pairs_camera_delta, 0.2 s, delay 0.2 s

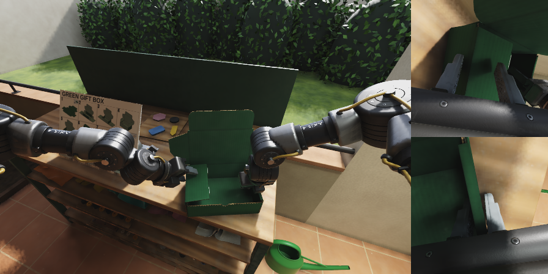R 178 185 682, 9 48 87, 99 -14 -2, 17. L -61 135 629, 52 28 81, 80 -50 -34, 47. Base. Head 3 39. Camera 1455, 0 -78 -63

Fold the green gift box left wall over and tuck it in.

R: position x=+5 y=+10 z=+14 rotation rx=+3.1 ry=+0.4 rz=-0.3 grip=-1 | L: position x=+9 y=+11 z=+13 rotation rx=-1.1 ry=-10.7 rz=+13.5 grip=-4 | base forward=+0 left=+0 turn_left=+0.0 | head pan=-0.1 tilt=+0.0
